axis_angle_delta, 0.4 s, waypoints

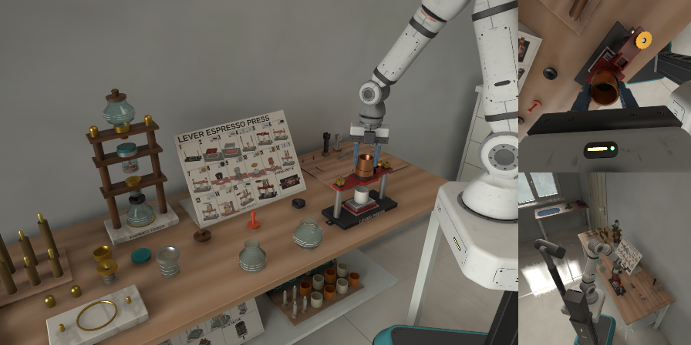R 361 -198 178, 0 1 -100, -100 9 0, 48. Base. Camera 536 899 717, 13 -87 -47, -99 -13 -2

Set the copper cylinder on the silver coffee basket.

position: 0.0 0.0 0.0; rotation: -0.31 -0.93 0.21 0.1; gripper: 6.0
